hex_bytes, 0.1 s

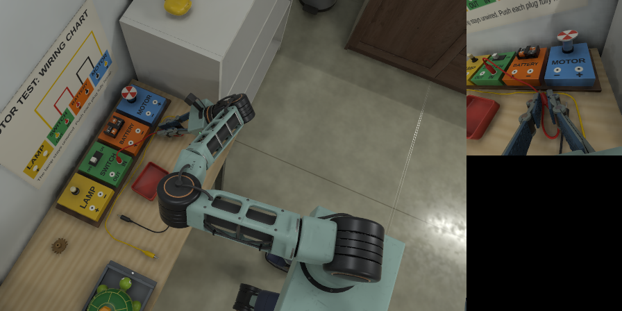R -154 1117 513, -79 61 5, 8 3 100, 14. Base. Camera 1140, 5 93 36, 100 -5 0

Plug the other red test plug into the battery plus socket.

8057FD7FE800800800FFF800800800
